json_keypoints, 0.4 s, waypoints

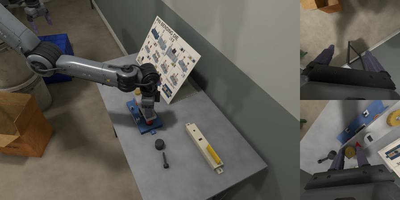R 478 -565 118, 0 -1 -100, 59 81 -1, 38. L 220 219 213, 0 0 -100, 84 54 0, 94. Base. Camera 215 -1030 818, 32 56 -76, 86 -51 -1
{"right": {"points": [478.4, -564.1, 238.1, 461.3, -588.6, 118.3, 495.3, -541.4, 117.9]}, "left": {"points": [220.1, 219.8, 332.5, 267.8, 250.3, 212.4, 172.1, 188.4, 212.7]}, "base": [0.0, 0.0, 0.000]}

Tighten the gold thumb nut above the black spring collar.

{"right": {"points": [478.5, -564.7, 238.2, 485.0, -593.1, 118.2, 472.2, -536.4, 118.2]}, "left": {"points": [220.3, 220.2, 332.7, 268.1, 250.8, 212.6, 172.4, 188.9, 212.9]}, "base": [0.1, 0.0, 0.000]}
